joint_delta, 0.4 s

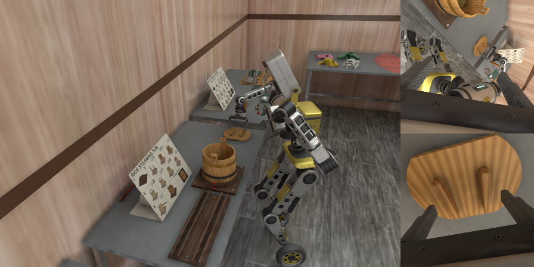R joints 105 109 -122 124 -86 65 -55, 275 -370 41, 14 34 -93, -92 39 0, 110. L joints 105 92 -51 115 -33 99 -117, 248 283 414, 17 -68 -71, 17 -69 70, 110. Torso joints 390. Base. Camera 625 1546 1117, -3 -87 -50, -100 6 -4

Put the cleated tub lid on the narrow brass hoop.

R485485470486490457492460 B500500500
